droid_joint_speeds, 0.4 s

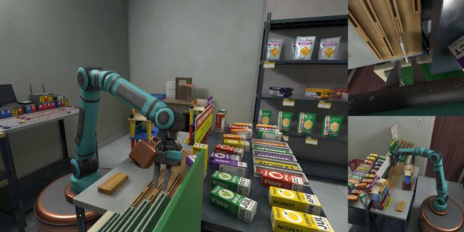R joints -15 15 93 -24 66 79, 824 117 81, 22 -32 -92, 82 57 0, 23. Base. Camera 1304 -169 458, -79 56 -24, 57 82 1

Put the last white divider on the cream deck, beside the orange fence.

[0.00, 0.03, 0.10, -0.03, -0.12, 0.06, 0.79, 0.000, 0.000, 0.000]
